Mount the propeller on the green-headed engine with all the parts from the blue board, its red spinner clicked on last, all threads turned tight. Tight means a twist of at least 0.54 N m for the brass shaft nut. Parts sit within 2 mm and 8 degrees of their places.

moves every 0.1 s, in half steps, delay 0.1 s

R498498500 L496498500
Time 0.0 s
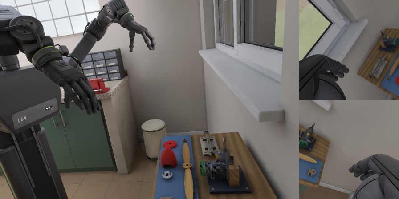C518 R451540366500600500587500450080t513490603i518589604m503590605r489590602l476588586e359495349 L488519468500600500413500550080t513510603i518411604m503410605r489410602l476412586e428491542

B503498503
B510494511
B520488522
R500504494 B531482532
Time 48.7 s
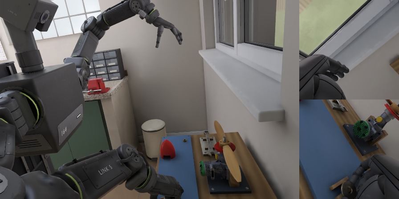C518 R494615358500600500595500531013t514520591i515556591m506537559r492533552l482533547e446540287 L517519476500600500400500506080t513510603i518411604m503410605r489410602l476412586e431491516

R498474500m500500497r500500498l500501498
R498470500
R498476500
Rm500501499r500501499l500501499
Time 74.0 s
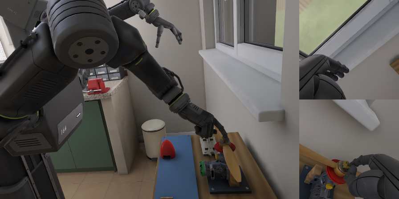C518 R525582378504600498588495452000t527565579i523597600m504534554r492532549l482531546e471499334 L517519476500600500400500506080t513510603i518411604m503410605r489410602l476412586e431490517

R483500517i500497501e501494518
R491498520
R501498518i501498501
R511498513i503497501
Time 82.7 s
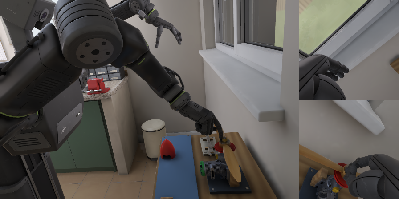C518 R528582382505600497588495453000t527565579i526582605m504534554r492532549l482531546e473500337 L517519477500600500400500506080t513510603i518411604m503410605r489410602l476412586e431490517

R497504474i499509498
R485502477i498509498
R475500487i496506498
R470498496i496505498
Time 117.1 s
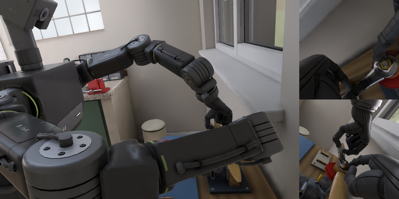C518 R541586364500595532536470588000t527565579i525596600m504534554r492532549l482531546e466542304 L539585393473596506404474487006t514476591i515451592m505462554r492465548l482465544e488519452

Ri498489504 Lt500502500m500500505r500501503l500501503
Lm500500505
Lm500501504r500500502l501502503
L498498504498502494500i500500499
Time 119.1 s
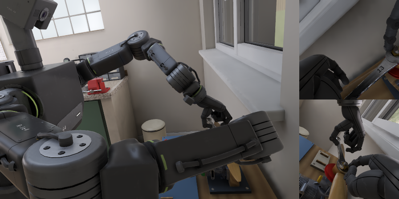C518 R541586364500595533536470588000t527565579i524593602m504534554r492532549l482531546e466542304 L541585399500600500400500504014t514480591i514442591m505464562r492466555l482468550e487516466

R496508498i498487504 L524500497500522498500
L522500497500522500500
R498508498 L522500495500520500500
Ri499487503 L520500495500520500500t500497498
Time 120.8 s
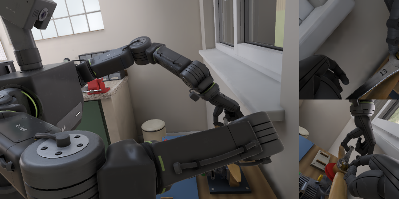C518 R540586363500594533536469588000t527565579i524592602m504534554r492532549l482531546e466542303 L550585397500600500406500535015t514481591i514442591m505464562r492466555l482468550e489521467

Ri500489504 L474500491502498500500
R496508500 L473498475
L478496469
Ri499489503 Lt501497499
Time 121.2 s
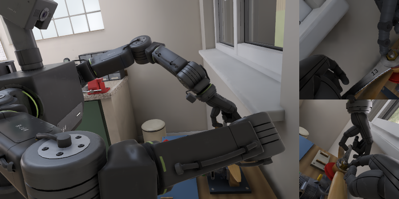C518 R541586363500594533536469588000t527565579i525592602m504534554r492532549l482531546e465542303 L546585394500600500406500535009t513475588i514442591m505464562r492466555l482468550e488520467

Ri499490503 Lt501500500
R496508502 Lt501505502
Lt500506503
Lt500506503
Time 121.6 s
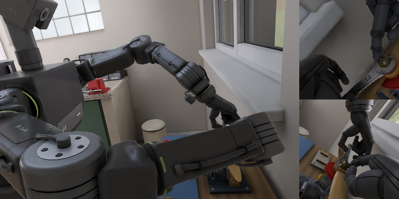C518 R540586363500594533536469588000t527565579i525593602m504534554r492532549l482531546e465542303 L545585392500600501406500534009t514475588i514442591m505464562r492466555l482468550e489520465

Ri499489503 L498500500
Lt500498500i500502500
Lt500495500i500505501
Ri498488503
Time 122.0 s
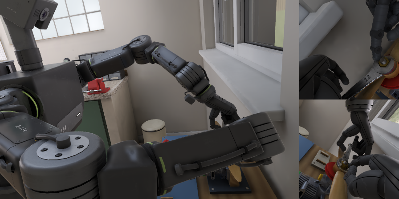C518 R540586363500594533536470588000t527565579i525593602m504534554r492532549l482531546e465542303 L545585392500600501406500534012t514478591i514443591m505464562r492466555l482468550e489520465

Li500505500
Lt500499500i501506500
Lt500503500i501506500
Li501506500
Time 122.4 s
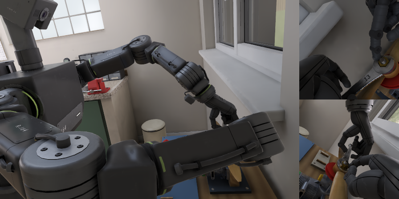C518 R540586363500595533536470588000t527565579i524592602m504534554r492532549l482531546e465542303 L545585392500600501406500534005t514475591i515449592m505464562r492466555l482468550e489520465

Lt500503500i501506500
Lt500500499i500502499
Lt500497499i500502498r500500499
Lt501495498i501503497m500500498r500500497l500500498
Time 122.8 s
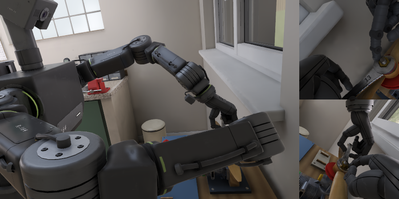C518 R540586363500595533536470588000t527565579i524593602m504534554r492532549l482531546e465542303 L545585392500600501406500534006t514477590i516454592m505464562r492466555l482468550e489520465

Li501503498m500500497l501500498
Lt501496499i501505498
Ri499488504 Lt500497499m500500497r500500498l501499498
Lm500500497r500500498l500500498
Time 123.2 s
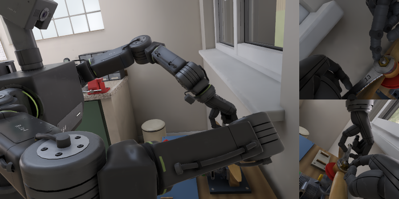C518 R540586363500595533536470588000t527565579i524592602m504534554r492532549l482531546e465542303 L545585392500600500406500534004t515475591i516453592m505464559r492466553l483468548e488520465

Lr500500498l500500498
Lm500500497r500500498l500500498
Ri500488503
hold
R498504502 Lm500499499r499499499l500499499
R498500502
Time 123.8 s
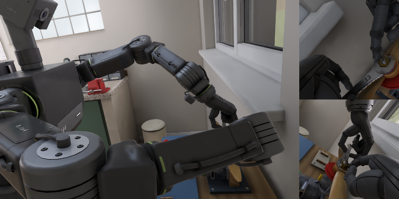C518 R540586363500594533536470588000t527565579i524592602m504534554r492532549l482531546e465542303 L545585392500600500406500534004t514475591i516453592m505464555r492466550l482467545e489520465

R496494502
R496488502i499489503
R490476493 L498498502
R481462481496504500500 L498498506
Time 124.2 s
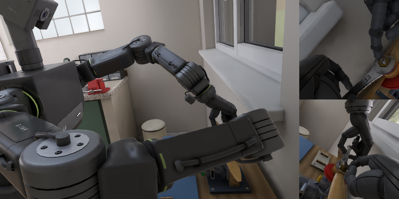C518 R540585363499595532536470589000t527565579i524587604m504534554r492532549l482531546e465542303 L545585392500600501406500534004t514475591i516453592m505463554r491465549l482466544e489520465

R469450472494514502500i499496501e468462464 L497498510e500502504
R459446472492528504500i500507498e451448451 L497496516e498496508
R453450477488542507500i500509498 L499496522e497496512
R455460488485548509500i501510497 L499494524
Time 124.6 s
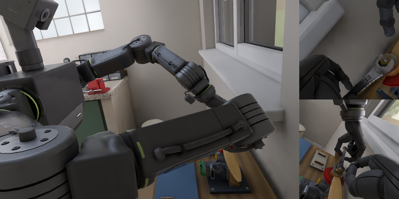C518 R536577358501596528545474585000t527565579i523585604m504534554r492532549l482531546e460536297 L546585394500600501406500535004t515475591i516453592m505463554r491465549l482466544e488520466

R458470496485550509500 L499492524
R462478500486550507500 L499484522
R466480502488552507500 L491484526498498500500
R466482504488552507500 L474490535498496500500
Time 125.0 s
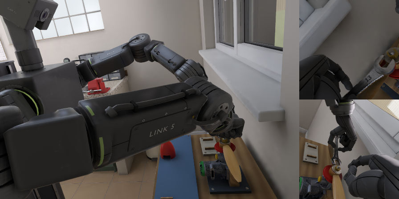C518 R529572357504598519569484570000t527565579i524592602m504534554r492532549l482531546e451525291 L546583397500600500406500534004t515475591i516453592m505463554r491465549l482466544e488518469

R464482504485552509500 L453500548500494500500
R464484506485552509500e491456510 L439508561500492500500
R466482506485552509500 L432516568500490500500e478488565
R468484504486552507500 L432524572500488500500e476494567
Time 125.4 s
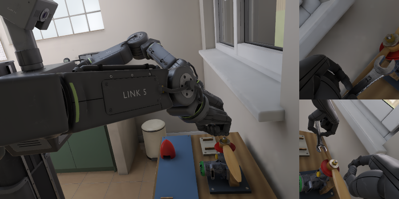C518 R523570357503599510588492547000t527565579i524592602m504534554r492532549l482531546e447515291 L538584405500600500405500531004t515475591i516453592m505463554r491465549l482466544e485516477

R472484502486550507500 L440538573500488500500e479504561
R474486503488546507500 L452554568500488502500
R480488503490534505500 L473570561500488502500
R488492501494520504500 L493584550502488502500
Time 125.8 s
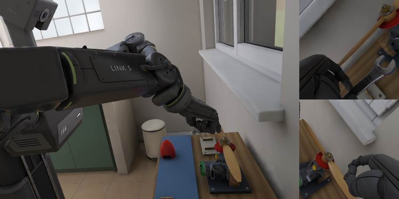C518 R519567357501600502598499521000t527565579i524592602m504534554r492532549l482531546e447510294 L529590417500600499403501524004t515475591i516453592m505463554r491465549l482466544e482517488

R494498502 L516588535502488500500
L537584520502488500500e519552481
L552570505500488500500e522546467
L558550493500490500500e522534457
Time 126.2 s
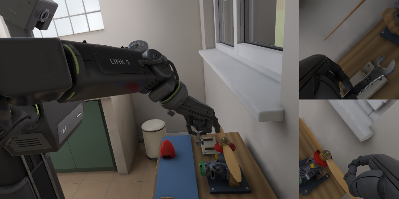C518 R518567357500600500599500515000t527565579i524592602m504534554r492532549l482531546e448508295 L532605423500600500401500517004t515475591i516453592m505463554r491465549l482466544e483525490

L551530489e518526461
L530512492500496498500e511516475
Le505506488
hold
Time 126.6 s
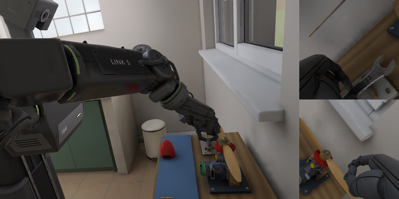C518 R518567357500600500599500515000t527565579i524592602m504534554r492532549l482531546e448508295 L540611421499600500401499513004t515475591i516453592m505463554r491465549l482466544e486530484

L498498500
hold
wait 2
L500508500502500500500
L502516500504502500500
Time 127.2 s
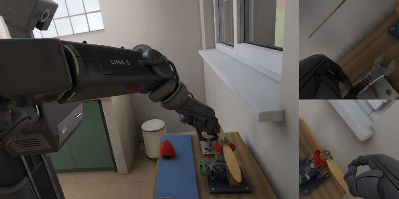C518 R518567357500600500599500515000t527565579i524592602m504534554r492532549l482531546e448508295 L540611421500600500401500513004t515475591i516453592m505463554r491465549l482466544e486530484

L502520500
L500516500
L498508500502500500500t500496497r500499499l500499500
hold
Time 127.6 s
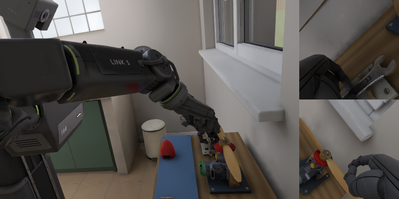C518 R518567357500600500599500515000t527565579i524592602m504534554r492532549l482531546e448508295 L541614421500600502401500514004t515475591i516453592m505463554r491465549l482466544e487532482

hold
L498502502
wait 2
Rt500499502
Rt499487513i499499501m500499510
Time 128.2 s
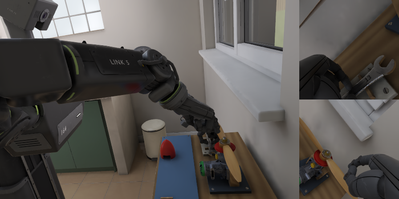C518 R518567357500600500599500515000t527565579i524592602m504534554r492532549l482531546e448508295 L541614421500600503401499514004t514474591i516453592m505463554r491464548l482465544e487532482

Rt495462526i497498502m500508534r500500501l500500501
Rt490439524i496497502m500535548r500501503l501500501
Rt488438512m501554540r500502505l501501503
Rt489456500m501543520
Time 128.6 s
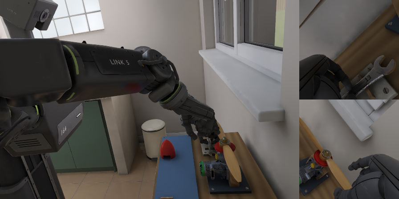C518 R518567357500600500599500515035t521522607i521590604m504550596r492532551l482531546e448508295 L541614421500600503401499514004t514474591i516453592m505463554r491464548l482465544e487532482

Rm501527503
Rm500511499l500500501
Rr500500501l500500501
Rm500503499
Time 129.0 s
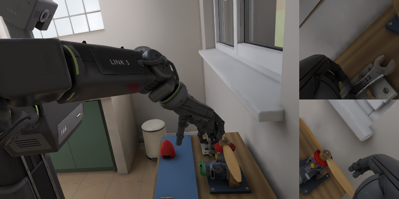C518 R518567357500600500599500515080t513490603i520589604m505588606r492533554l482532549e448508295 L541614421500600503401499514004t514474591i516453592m505463554r491464548l482465544e487532482

Rt500499500
Rl500501501
hold
Rt500502501i500495502m500498500 Lt500497498i500504498
Rt500505501i500493501m500495500 Lt500499499i500501499
Ri500494501m500495500 Lt500501500i500499500
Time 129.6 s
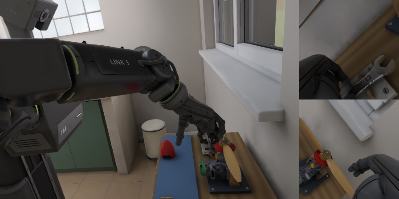C518 R518567357500600500599500515080t513490604i520587605m505589605r492533555l482533550e448508295 L541614421500600503401499514004t514474590i516453592m505463554r491464548l482465544e487532482

Rt500505501m500495500 Lt500502500
Rt500509502i500498501l501500499 Lt500503500i500498500
Rt500502500i499500500l501500500 Lt500503500i500497500
Ri500501500 L498500500t500505500i500494500m500500501r500500501l500500501
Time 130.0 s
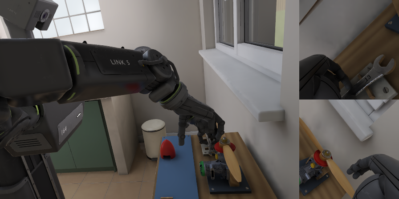C518 R518567357500600500599500515071t513498605i520582606m505583605r492533555l482533550e448508295 L541614421500600503401499514007t514477590i516451592m505463554r491464548l482465544e487532482

Rt500497499i500501499 Lt500506500i499490500m500501504r500502503l500500502
Lt500503500m500500505l500502504
Lt500499500m500500505r500502503
R498500504 Lt500498500i499499499m500500504r500501503l500501502
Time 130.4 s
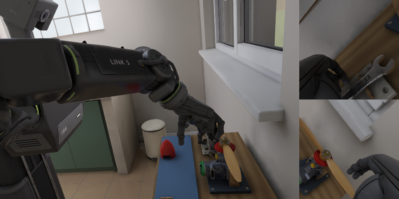C518 R518567357500600500599500515073t513496604i520583605m505583605r492533555l482533550e448508295 L541614421500600503401499514017t514482590i515442592m505463558r491466551l481466547e487532482

R491506520500504500500 Lm500500503r500500502l501500501
R484516541500508500500 Lr500500502l501500501
R474528571500514500500 Lm500500501l501500501
R469538592500518500500 Lr500500502l500500501
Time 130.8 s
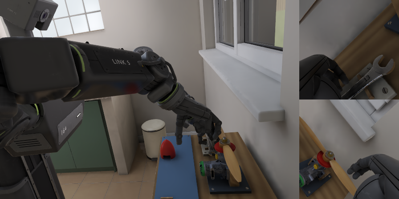C518 R516568361500600500599500512074t513496604i520583605m505583605r492533555l482533550e449507296 L541614421500600503401499514015t514480590i514442591m505463562r492467554l482467549e487532482

R464544604500520498500e574482582 Ll500500501
R462546608500520498500 L498496504r500499501
R462546608500520498500 L495486522
R462546610500520500500 L490472544
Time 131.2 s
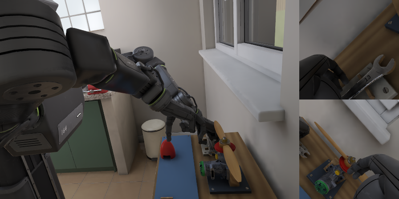C518 R511576378500600500600500501074t513496604i520583605m505583605r492533555l482533550e461505309 L541614421500600503401499514015t514480590i514442591m505463562r492466555l482467550e487532482

R462546610500520500500e567498628 L486454571
R462544610502520500500e554490641 L483440591498500500500e453478590
R462544608502522500500e544498643 L480432603
R462544606500522500500e534506642 L478430607498500500500
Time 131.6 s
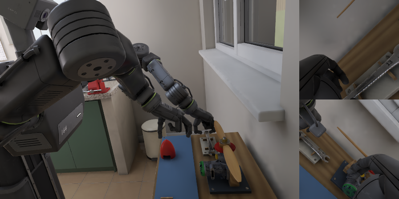C518 R505584397500600500599500489074t513496604i520583605m505583605r492533555l482533550e473504330 L539607433500600502401500514015t514480590i514442591m505463562r492466555l482467550e482528492

R465540594500518500500e521506631 L478430607
R472532575500514498500e510506609 L478430605e423482588
R481520547e504506566 L478430605e419498586
R489508521502504500500e502506530 L480428605500500500500e416504580
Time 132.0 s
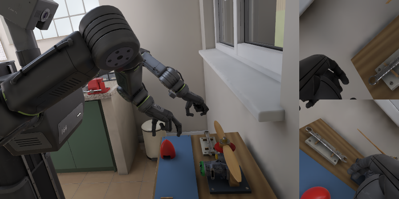C518 R499591412500600499598500478074t513496604i520583605m505583605r492533555l482533550e477504353 L536595452500600501401500514015t514480590i514442591m505463562r492466555l482467550e470524509

R496502506502502500500 L480428605498500500500e414500569
L480430605
L480430605
L478432605500502502500
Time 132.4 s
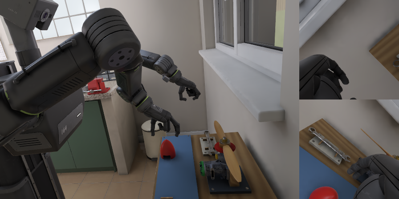C518 R499592414500600500597500477074t513496604i520583605m505583605r492533555l482533550e477505357 L533583470501600500401501514015t514480590i514442591m505463562r492466555l482467550e455524522

R498498498 L481438593
L484448577
L489466547500500500500
hold
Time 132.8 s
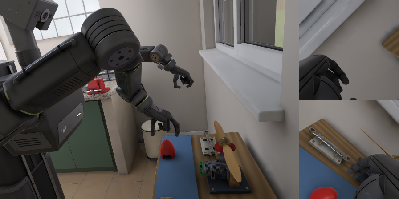C518 R499591414500600500597500477074t513496604i520583605m505583605r492533555l482533550e477505357 L530573486500600500401500515015t514480590i514442591m505463562r492466555l482467550e443527529

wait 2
L498498498
R498498498
R498498496
R500498494 L496498496
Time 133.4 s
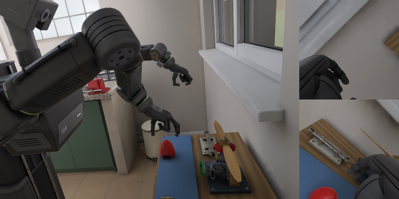C518 R499591414500600500597500477074t513496604i520583605m505583605r492533555l482533550e477505357 L529572488500600500401500515015t514480590i514442591m505463562r492466555l482467550e441527530

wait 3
L498498498
hold
R498500498
R498514502
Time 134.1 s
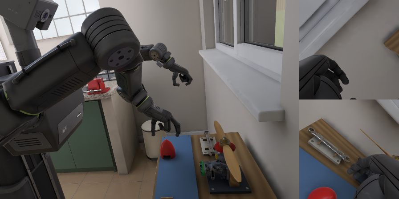C518 R499591414500600500597500477074t513496604i520583605m505583605r492533555l482533550e477505356 L529572487500600500401500515015t514480590i514442591m505463562r492466555l482467550e441527530

R498534506e515536511
R496554508500502500500e523560511
R498566506e528578504
R498566502e526584497
